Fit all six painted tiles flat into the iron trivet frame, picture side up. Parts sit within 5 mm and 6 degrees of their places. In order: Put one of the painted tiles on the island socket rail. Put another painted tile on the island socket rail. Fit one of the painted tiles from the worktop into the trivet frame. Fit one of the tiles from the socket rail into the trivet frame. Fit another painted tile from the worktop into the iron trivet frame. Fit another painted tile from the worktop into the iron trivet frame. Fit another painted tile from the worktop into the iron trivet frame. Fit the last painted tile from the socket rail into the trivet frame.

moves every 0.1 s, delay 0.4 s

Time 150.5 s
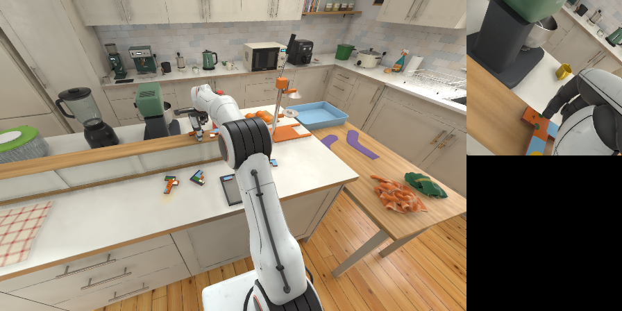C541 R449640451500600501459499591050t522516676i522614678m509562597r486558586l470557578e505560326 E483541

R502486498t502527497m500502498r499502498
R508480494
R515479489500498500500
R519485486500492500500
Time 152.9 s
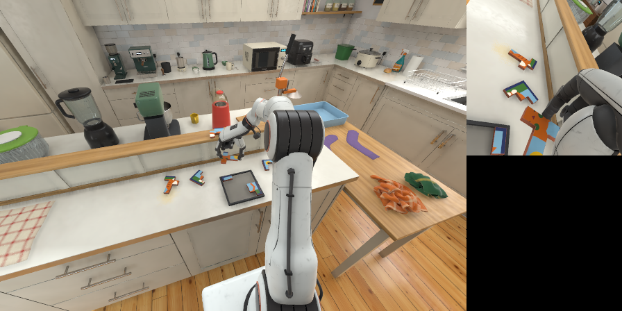C541 R496654417498600500400498509051t521516677i522614678m509564590r486560580l469559572e529554322 E483541

R512519491499488500500
R510518492499493499500
R508517494
R504510496
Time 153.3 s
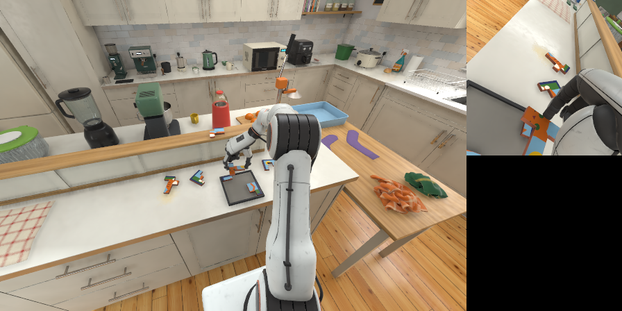C541 R504666411498600499402498482051t523516677i520614678m509564589r486561579l469559572e531559329 E483541

R501503498
R500499498
Rt500527496
hold
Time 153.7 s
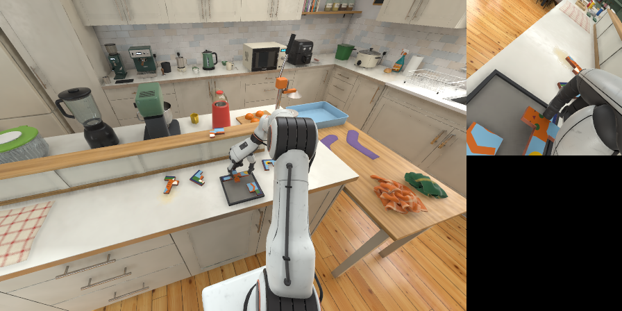C541 R509674408499600498404498470051t523516677i520614678m509564589r486561579l469559572e533563332 E483541

hold
R500502498502498500500
R500506498503497500500
R500506498
R500505499
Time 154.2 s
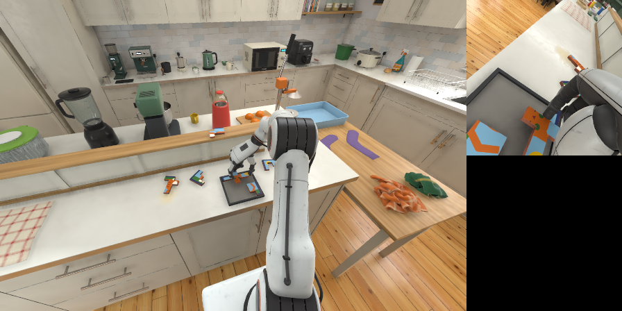C541 R509675407499600497404498471051t522516677i520614678m509564589r486561579l469559572e533563333 E483541

R500504499
R500505499
R501505499
R501504499
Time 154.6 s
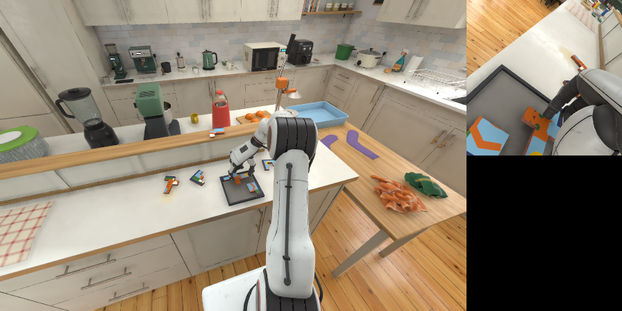C541 R509678407499600500405499468051t522516676i520614678m509564589r486561579l469559572e533563333 E483541

hold
hold
R500499499
hold
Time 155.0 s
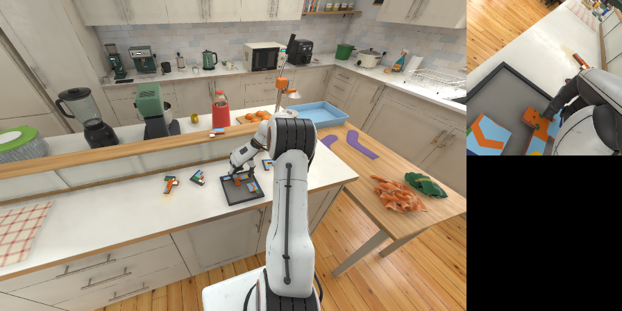C541 R509680407499600500405499468051t522516676i520614678m509564589r486561579l469559572e533564333 E483541

Rt500520498i503480498
Rt500507500i501493500
Rt500499500i500501500
Rt500499500i499501500
Rt500499500i499502500
Rt500498500i500502500
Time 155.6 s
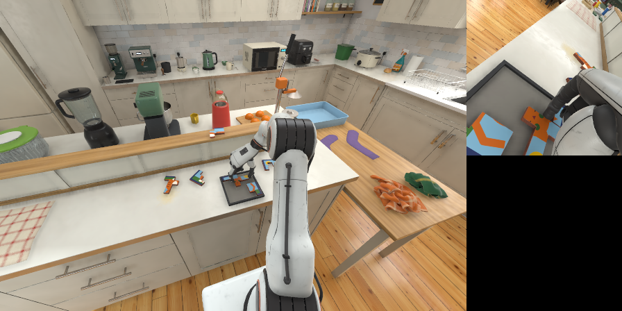C541 R509681407499600500405499468051t522516676i521614678m509564589r486561579l469559572e533564334 E483541

Rt500495500i500505500m500499503r500499502l500499502
Rt500495500i501506500m500499508
Rt500497500m500497510r500497508l501497507
Rm500499510r500498506l501499504
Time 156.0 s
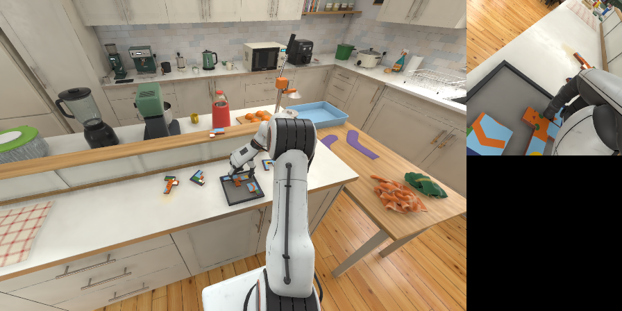C541 R509681407499600500405499468055t522514677i520617678m509564589r486561579l469559572e533564334 E483541

Rm500500508l501498507
Rr500500503l501499506
Rm500500503r500500503
Rt500501500r500500503
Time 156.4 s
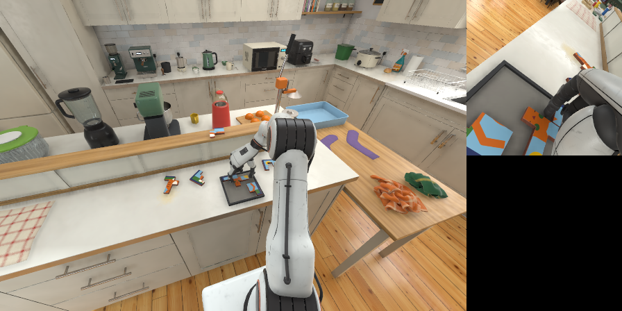C541 R509681407499600500405499468061t522509677i521623678m509561598r486558585l469557577e533564334 E483541

Rr500500503l501500501
R500497499t500497500i500503500r500500503
R500488499t500493500i500508500
R502478500i500507500r500499502
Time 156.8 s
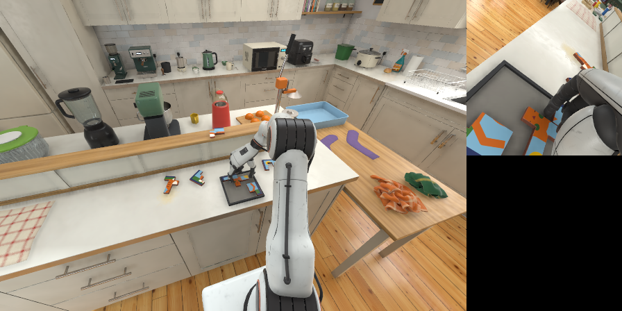C541 R509681407499600500405499468062t522509677i521623678m509561605r486558590l470556584e533564334 E483541

R511476507500501500500
R521481515500502500500
R533490523500505500500
R541498528499507500500
R545502531499507500500
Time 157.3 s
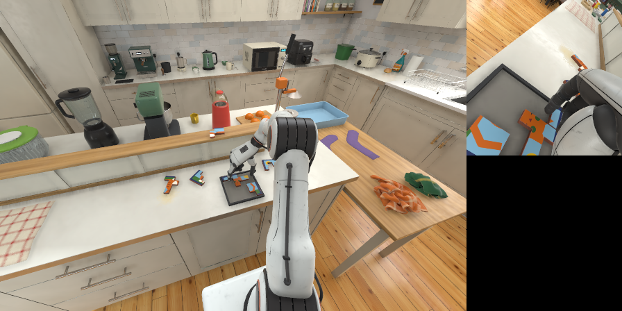C541 R509676407499600500405499468070t521504677i521630678m509561605r486558593l470556584e533562332 E483541

R545503532500507500500
R544502531501507499500
R542502530501506499500
R538503527501506499500
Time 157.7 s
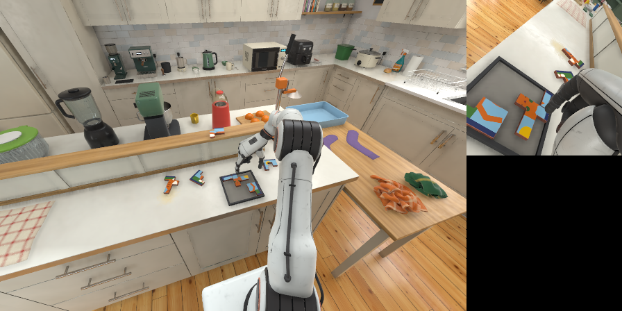C541 R522671417499600500403499474072t522503677i521630678m509561605r486557594l470556584e539568336 E483541

R532504522501506499500
R527505519501505499500
R520508515
R513510509
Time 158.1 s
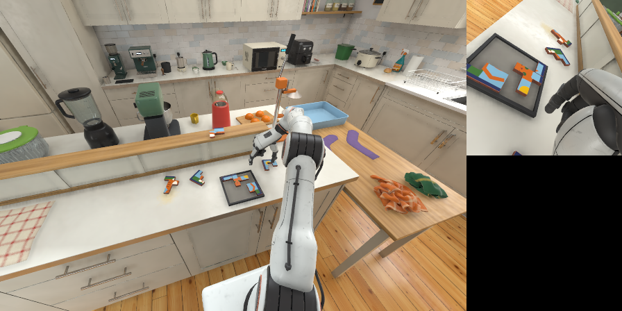C541 R541672431499600499401499484072t522503677i521630678m509561605r486557594l470556584e548584345 E483541

hold
hold
hold
hold
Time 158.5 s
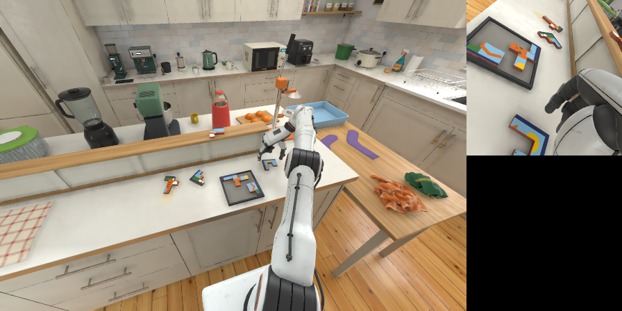C541 R553675439499600499400499491072t522503677i521630678m509561605r486557594l470556584e554604350 E483541

hold
R498499499
hold
hold
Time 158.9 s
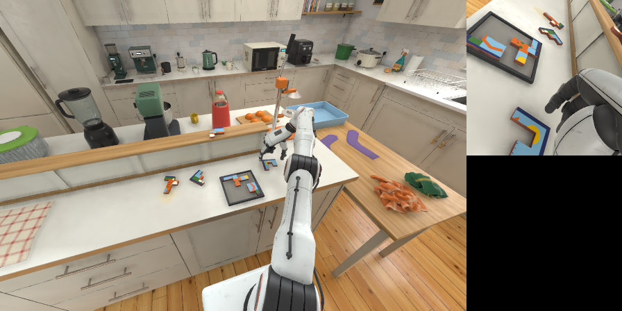C541 R554676441499600500400499491072t522503677i521630678m509561605r486557594l470556584e555608351 E483541

hold
R498503498t500506500i500496500
R497507499
R496509499i500496500
R497509499t500505500i500496500
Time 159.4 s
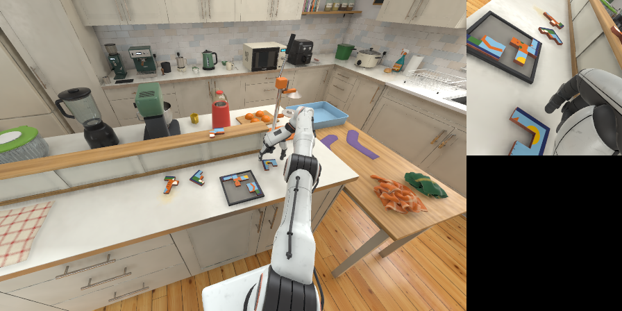C541 R554676441499600500400499491072t522503677i521630678m509561605r486557594l470556584e555608351 E483541

R499508499501500500500i500496500
R500507499t500504500i500496500
R500504499t500504500i500496500
R499503499t500504500i500496500
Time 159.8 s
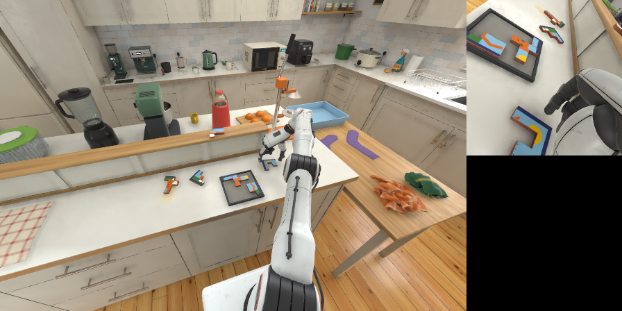C541 R553679441499600499400499491065t522508677i521627678m509561605r486557594l470556584e554608351 E483541

R499502499t500504500i500495500
R500502499t500504500i500495500
R500502498t499499500i500495500
R499503498t499500500i500499500
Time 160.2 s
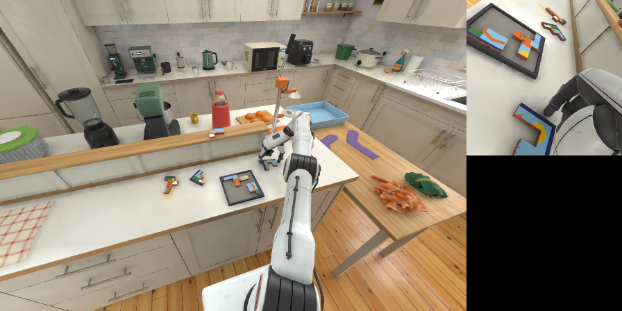C541 R553682441499600500400499491057t522513677i521622678m509561605r486557594l470556584e554608351 E483541

Rt500510500i501490500m500500498r500501498l500500499
Rt501521498i502482498m500500496r500500496l500500496
Rt501528497i502475497m500500495r500500496l501500496
Rm500500495r500500496l501501496
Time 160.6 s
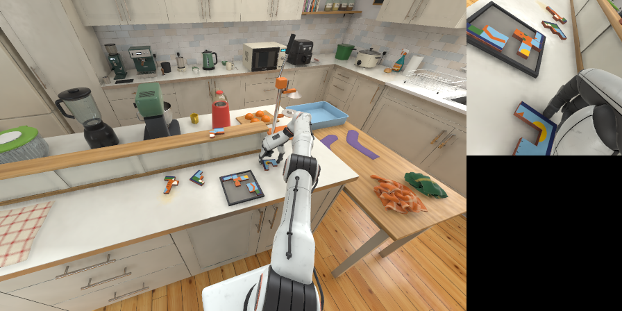C541 R553683441500600500400500491053t522515677i521617678m509561605r486557594l470556584e554608351 E483541

Rt502528496i502474496m500500495r500500496l501501496
Rm500500496r500500496
Rm500500496r500501496l500501497
Rm500500496r499501496l500501497
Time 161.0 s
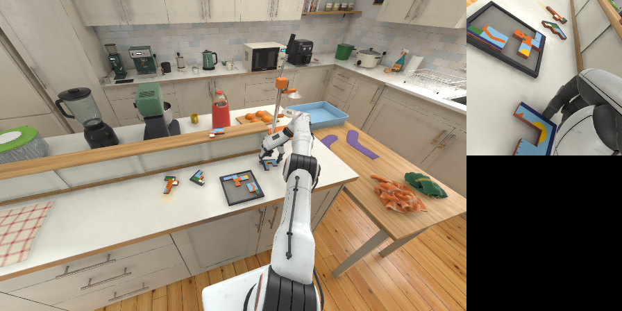C541 R553683441500600500400500491050t522516677i521615678m509561601r486557590l470556581e554608351 E483541

R500501498m500500496r499501496l500501497
R500496498m500501496r499501497l500501497
R499489498
R496480495500501501500m500502498r500502498l500501498
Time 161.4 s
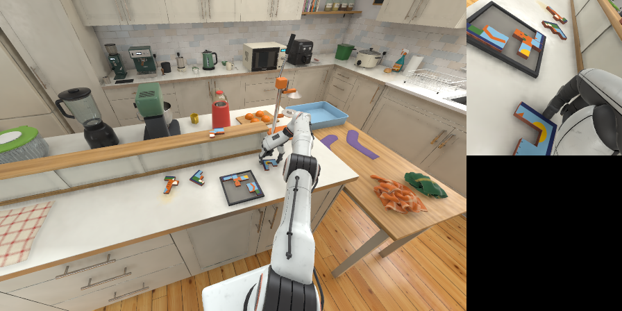C541 R553683441500600500400500491050t522517676i521615678m509562595r486557585l470557577e554608351 E483541

R492476492500502501500
R490482490500508500500
R489491490500514500500r499502499
R489495489500517500500
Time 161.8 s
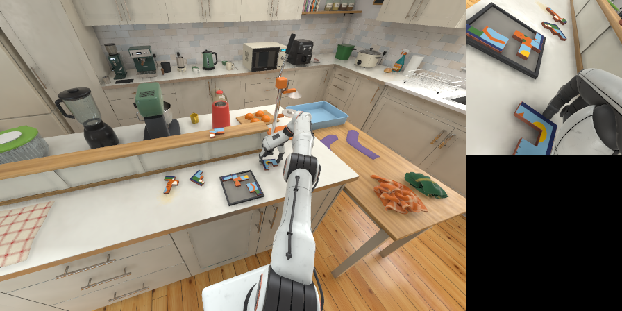C541 R553682441499600500400499491050t522517676i521615678m509562590r486558581l469559573e554607351 E483541

R488496488501518500500
R486496487501518500500
R484497485500517500500
R484497485500517500500
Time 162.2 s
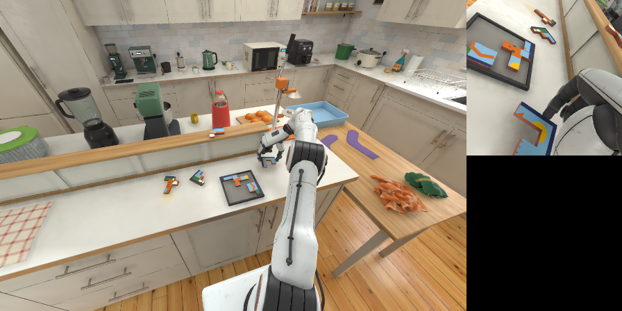C541 R549675437499600500400499502051t522517676i521615678m509564589r486560580l469559572e552589346 E483541

R484497485501518500500
R484497485501518500500
R483497484501518501500
R484497485501517500500
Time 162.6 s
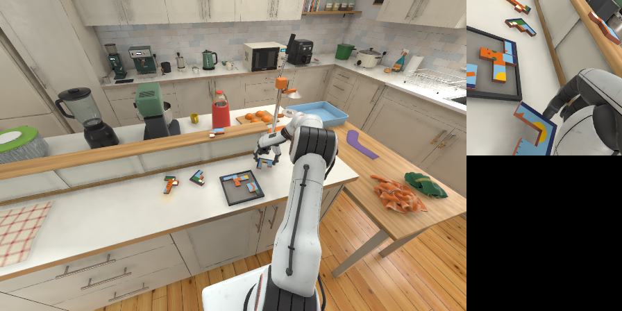C541 R543674432499600500404500529051t522517676i521615678m509564589r485561579l469559572e549571336 E483541

R485497485500517500500
R484497485500518500500
R484498485500518500500
R484497485500517500500
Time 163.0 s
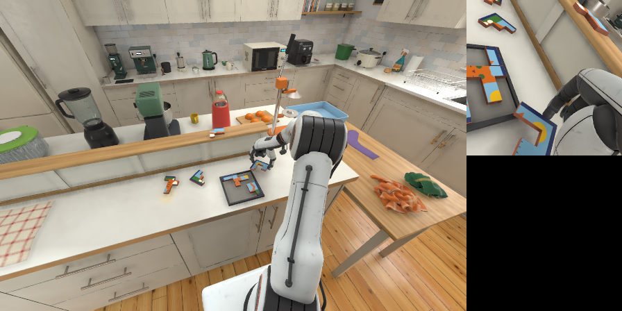C541 R536674426499600500416499554051t522517676i521615678m509564589r485561579l469559572e544558326 E483541

R484498485500517500500
R485498486501517500500
R487498487501517500500
R490498489500517500500
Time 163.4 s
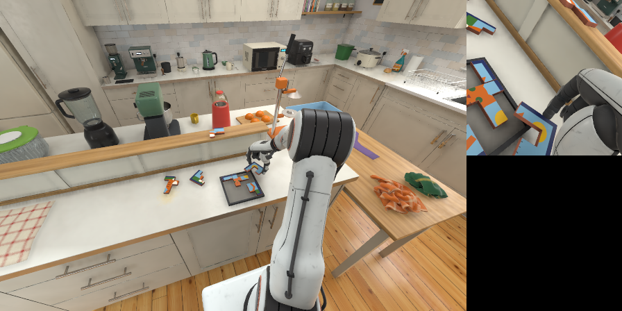C541 R530673420499600500434499575051t522517676i521615678m509564589r485561579l469559572e538550316 E483541

R491500491500515499500
R491503491500509499500
R490506491
R494504494
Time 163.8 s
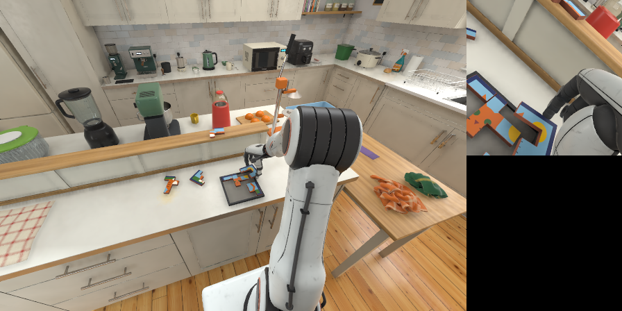C541 R524673415499600501456499590051t522517676i521615678m509564589r485561579l469559572e533544307 E483541

R498501498500500500500
hold
hold
hold
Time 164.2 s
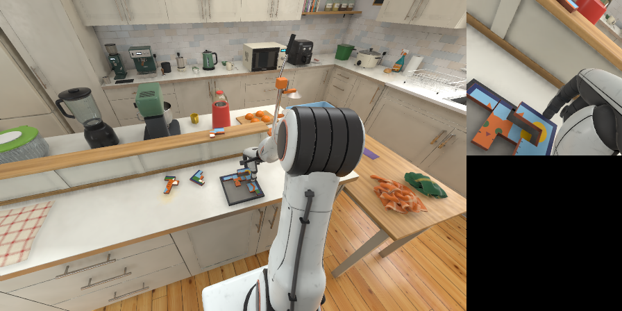C541 R520675411500600501471499596051t522517676i521615678m509564589r485561579l469559572e530542303 E483541

hold
R501498499
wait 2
R501499499
hold
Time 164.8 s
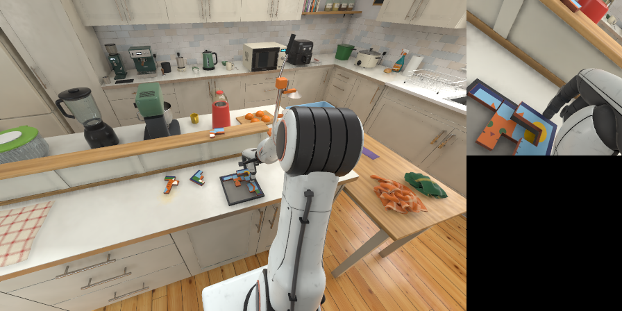C541 R519675410500600501471499596051t522517676i521615678m509564589r485561579l469559572e530542303 E483541

hold
R499502500497500499500
R500504501495500498500
R500505502496500498500
R500504500498500499500
R500503499499500499500
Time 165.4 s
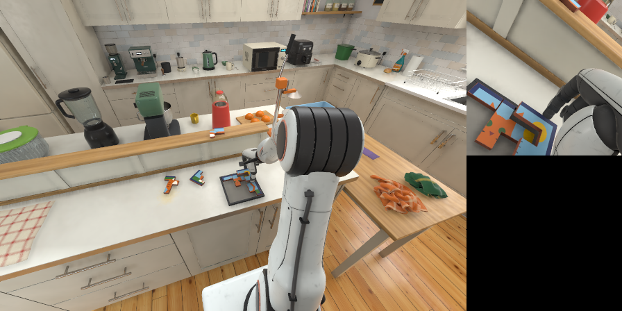C541 R519675410500600500471500596051t522517676i521615678m509564589r485561579l469559572e530542303 E483541

R500504499
hold
hold
hold
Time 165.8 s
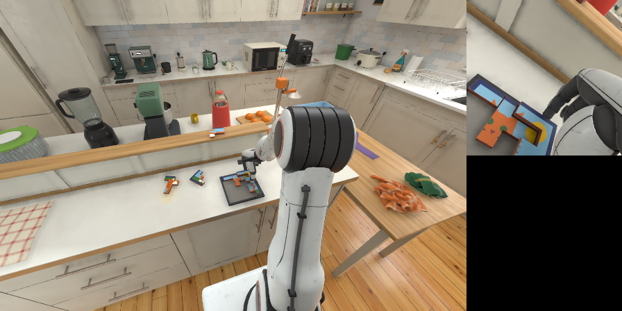C541 R519677411502600495471505595051t522517676i521615678m509564589r485561579l469559572e529543306 E483541

hold
Rt501521498i502481498
Rt500507500i500493500
Rt500499500i500501500
Rt500499500i500501500
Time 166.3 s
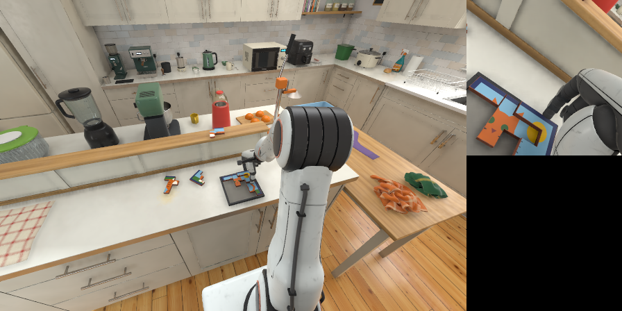C541 R519679411503600495471506595051t522517676i521615678m509564589r485561579l469559572e529544307 E483541

Rt500499500i500502500
Rt500497500i500503500m500500502r500499501l500499501
Rt500494500i500507500m500499508r500498506l501498505
Rm500497510r500498505
Rm500498510r500498509l501498508
Rm500500508l500499505
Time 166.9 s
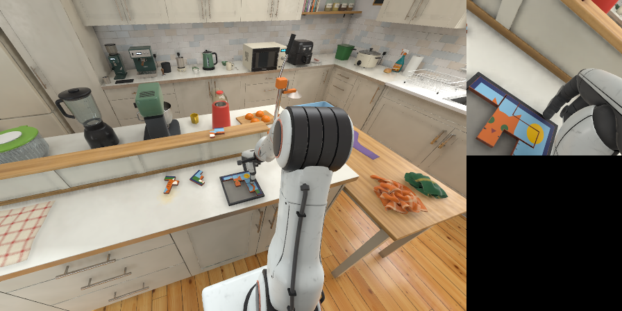C541 R519678411503600495471506595053t522515677i521616678m509564589r485561579l469559572e529544307 E483541

Rr500499507l500500504
Rr500500503l501500502
Rm499500501r500500503l501500502
Rl501500502
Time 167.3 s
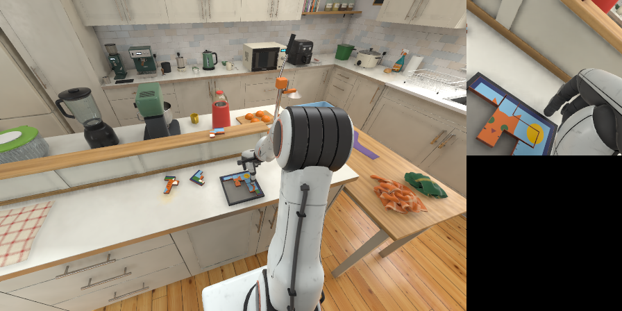C541 R519678411503600495471506595061t522510677i521623678m509561600r485558586l469557578e529544307 E483541

Rl501500502
R501498499t500503500i501497500m500500501l501499502
R501489499t500505500i501495500
R498481499t500505500i500495500
R488481498500498500500t500501500i500499500
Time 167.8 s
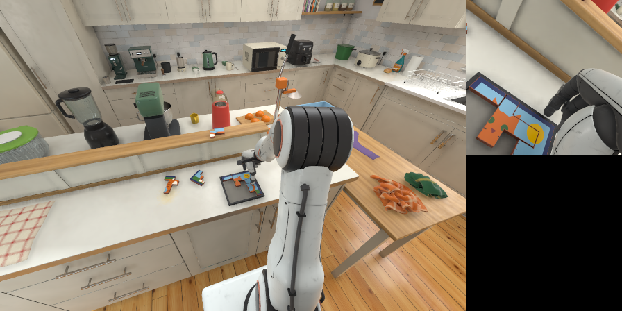C541 R519678411503600495471506595062t522509677i521623678m508562605r486557594l469556583e529544307 E483541

R477487496500494500500t500507500i500493500m500500498r500500498l500500499
R468493496501489500500t500502500i500498500m501500500r500499500l500500499
R462497496501485501500t500505500i500494500m500500499r500500499
R457500495501483501500t500499500i500502500m500500501r500500501l501500501
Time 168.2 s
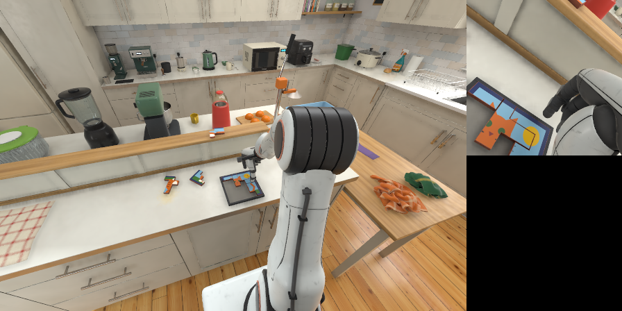C541 R518673411502600495470506595055t522514677i522618678m508562606r486557594l470555585e529543304 E483541

R453500495501483501500
R449500495500482502500
R449501495500483502500
R450501495501483502500
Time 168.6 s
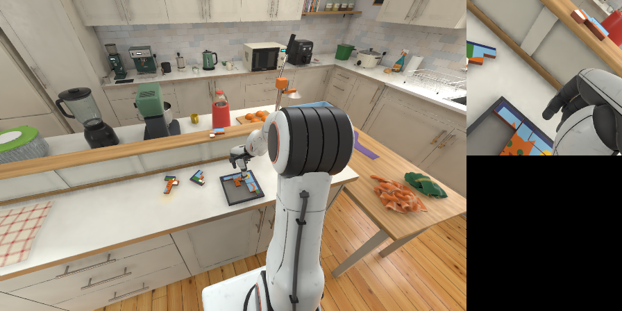C541 R504671409503600496454505589049t522518677i522614678m509562605r486557593l469555584e526542303 E483541

R449501494501482502500
R450500494501483502500
R450500494500483503500
R449500495500482503500
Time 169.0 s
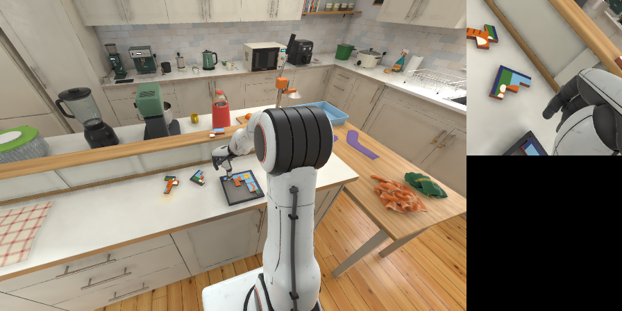C541 R482672407504600498432504573051t522517677i522616678m509562605r486557594l470555585e522544306 E483541

R450501495500483502500
R450501494500483502500
R450501494501482503500
R453501496501483503500
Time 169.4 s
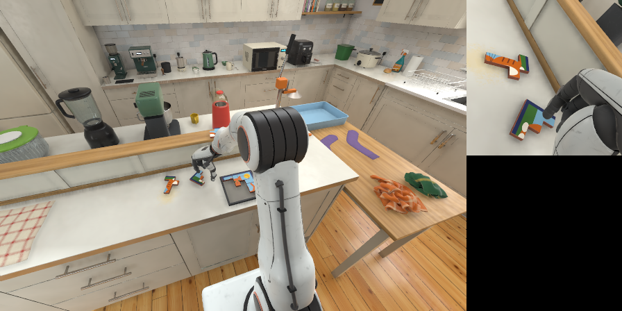C541 R460672405503600499415503553051t522517677i522616678m509562606r486557594l470555585e515547311 E483541

R455501496500483503500
R463502496500485502500
R472503497500488502500
R479505498500493502500
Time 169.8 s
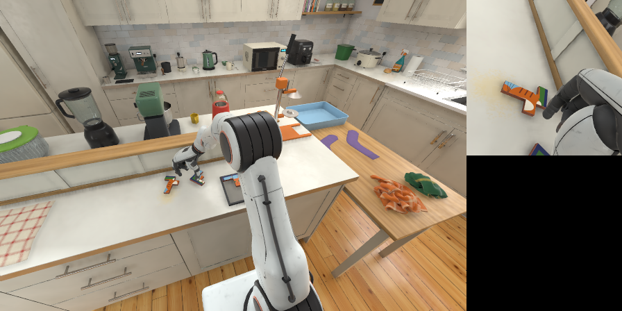C541 R438673403502600500404501529051t522517677i522616678m509562606r486557594l470555585e507553317 E483541

R486508499
R492505499
R498501499
hold
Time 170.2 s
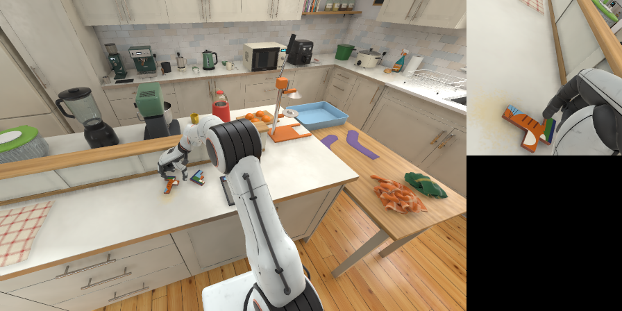C541 R423675402500600500400500508051t522517677i522616678m509562606r486557594l470555585e500560323 E483541

hold
hold
hold
R502498500
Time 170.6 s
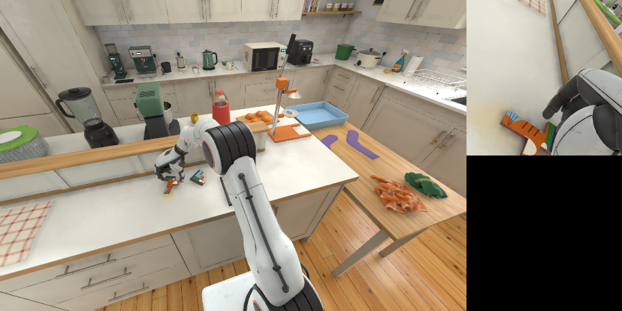C541 R419677401500600500400500508051t522517677i522616678m509562606r486557594l470555585e497563325 E483541

hold
hold
hold
R501502499t500505500i500495500
R500505499500499500500
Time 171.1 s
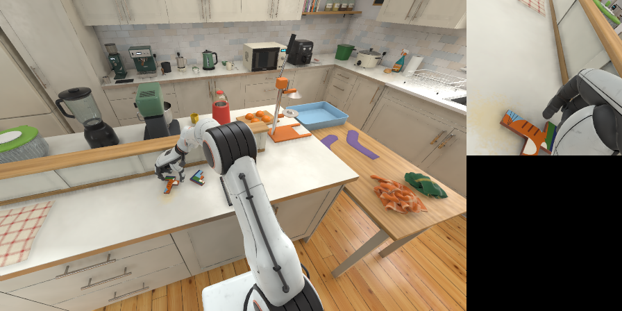C541 R420677402499600500400499508051t522517677i522616678m509562606r486557594l470555585e497562325 E483541

R500507498t500505500i500495500
R500508498t500504500i500495500
R500508499501500500500t500504500i500495500
R501507500t500504500i500495500
R501504499t499504500i499495500
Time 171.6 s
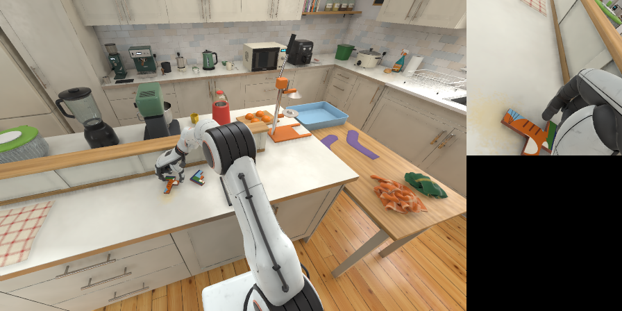C541 R419678402499600500400499507045t522521677i522612678m509562606r486557594l470555585e497563325 E483541

R501503499t499504500i499495500
R501502499t500505500i500495500
R502502499t500505500i500494500
R502502500t500505500i500494500
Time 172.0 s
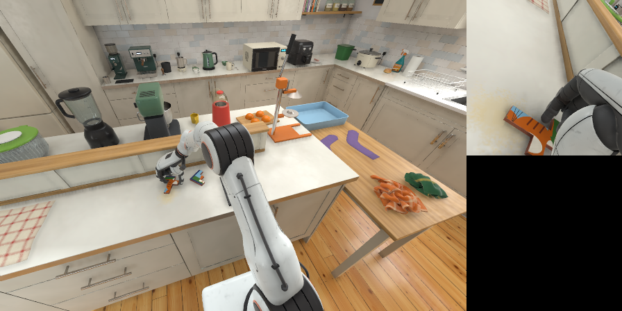C541 R419682401500600501400500507038t522525677i522606678m509562606r486557594l470555585e496564326 E483541

R501503500i500496499
Rt501513497i502487497m500500497r500500497l500501497
Rt501523495i503479495m500499495r500500496l501500496
R501503499500500501500t501527494i503476494r500500496l501501496
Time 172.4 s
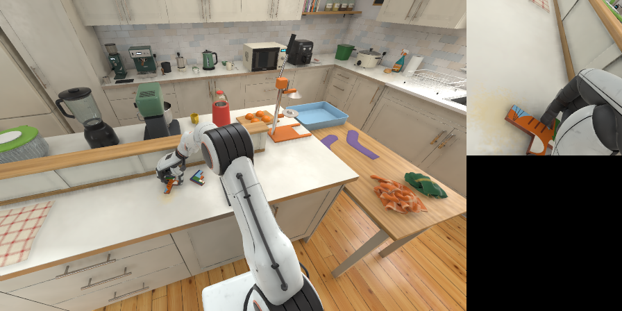C541 R419683401500600501400500507032t521529677i521602678m509562605r486557594l470555585e496565326 E483541

Rm500500495r500500496l501501496
Rm500500495r500500496l501501496
Ri503476494r500501496
Rm500500496r500501496l500501497
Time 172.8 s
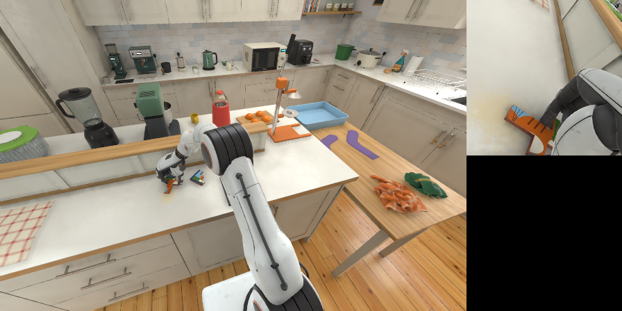C541 R419683402500600501400500507030t522529676i522600678m509561602r486557591l470556582e496565327 E483541

Rm500500496r500501496l500501497
R501501499
R501496499m500501496r500501496l500501497
R503488499
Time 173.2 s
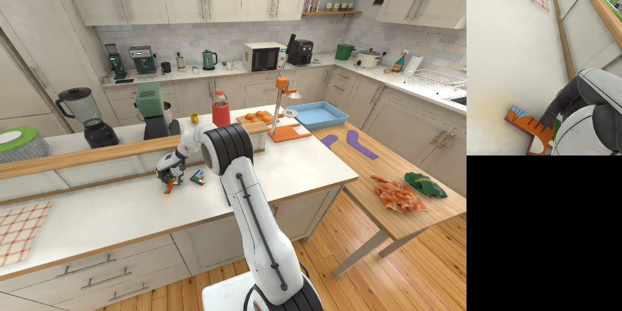C541 R419683402500600501400500507029t521530676i522599678m509561596r486557586l470557577e496565327 E483541

R509480500
R516477501500501501500t503526494m500502498r499502499l500501499
R517484501500507500500
R515492501500513500500
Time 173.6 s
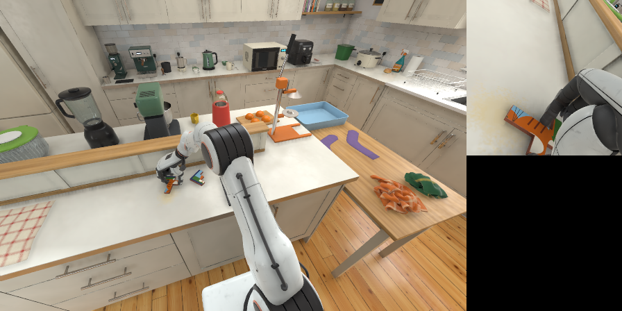C541 R419682401500600500400500507030t521530676i522600678m509562591r486558581l469558574e496565326 E483541

R514497500499516500500
R516497501500518500500
R518497501500519500500
R520497501500518500500
